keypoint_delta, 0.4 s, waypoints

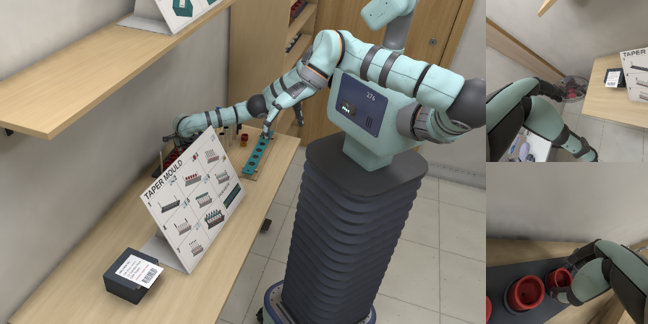R -218 1031 1404, -1 100 -1, -30 1 96, 25, tips 13 19 104, 19 57 105, 3 57 105. L 117 515 800, 0 100 0, 86 0 51, 81, tips 13 10 103, 18 -89 104, 3 -90 105. Base. Camera 1067, 3 61 79, 100 -5 0

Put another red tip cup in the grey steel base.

R500501500502500495498500507t500496500i500504500m500504500 L499500500 B500500500
